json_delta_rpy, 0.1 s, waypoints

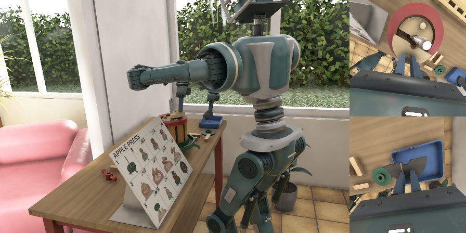R 578 -302 110, 15 9 -98, 49 -87 -1, 14. L 390 111 253, 8 8 -99, 71 -70 0, 14. Base. Camera -655 1003 648, 74 -60 -30, -65 -76 -6

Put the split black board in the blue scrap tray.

{"right": {"position": {"x": 12.0, "y": -37.2, "z": -22.2}, "rotation": {"roll": -0.5, "pitch": -0.5, "yaw": -0.5}, "grip": 0.00}, "left": {"position": {"x": -0.7, "y": 1.0, "z": 0.3}, "rotation": {"roll": -0.1, "pitch": 0.3, "yaw": -0.6}, "grip": 0.00}, "base": {"forward": 0.4, "left": -0.4, "turn_left": 0.0}}
